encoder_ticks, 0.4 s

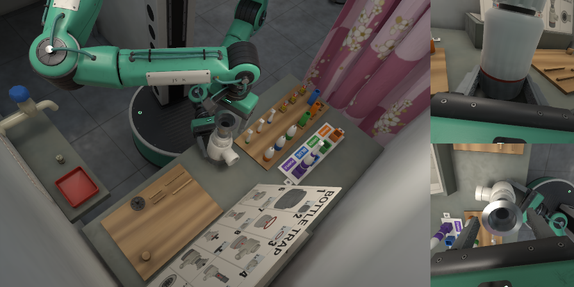R joints 60 39 -71 107 67 -96 128, 542 -174 1011, 0 -2 -100, -91 -42 0, 82. L joints 12 -8 -63 62 -91 -47 108, 538 -175 820, 97 -24 -9, -24 -97 1, 71. Torso joints 787. Base. Camera 887 -514 1696, -37 34 -86, 52 85 11
2734,2495,1239,3264,2813,952,3500,82,2184,1962,1335,2748,1015,1512,3275,71,787,0,0,2048

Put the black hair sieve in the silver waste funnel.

2750,2504,1255,3277,2835,930,3500,82,2184,1962,1334,2747,1015,1512,3277,65,787,0,0,2048
